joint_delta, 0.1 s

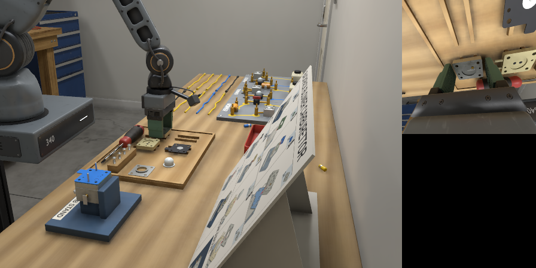R joints -19 29 124 0 28 23, 409 120 853, 0 0 -100, -7 -100 0, 62. Torso joints 504. Base. Camera 707 -832 1221, -18 92 -36, 98 20 1

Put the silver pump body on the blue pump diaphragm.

R500500501500497500496 B500500500
